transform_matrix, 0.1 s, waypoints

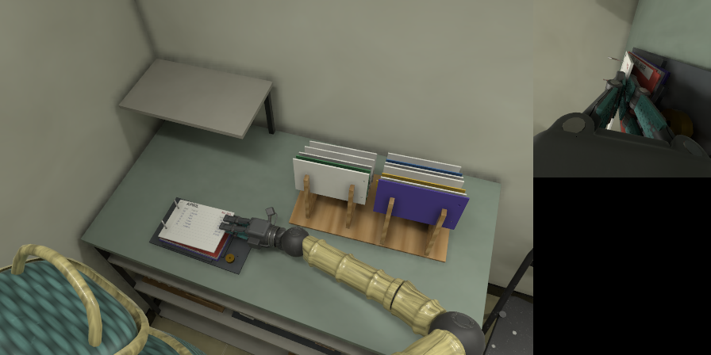R 612 197 60, -1 99 -11, 0 -11 -99, 3. Base. Camera 91 -293 1213, 51 31 -80, 39 -92 -11
matrix: 1.000 -0.002 -0.012 0.612 0.012 -0.112 0.994 0.197 -0.003 -0.994 -0.112 0.060; gripper: 0.003
base: 0.000 0.000 0.000

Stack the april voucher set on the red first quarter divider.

matrix: 1.000 0.002 -0.012 0.612 0.012 -0.105 0.994 0.197 0.001 -0.994 -0.105 0.060; gripper: 0.013
base: 0.000 0.000 -0.001
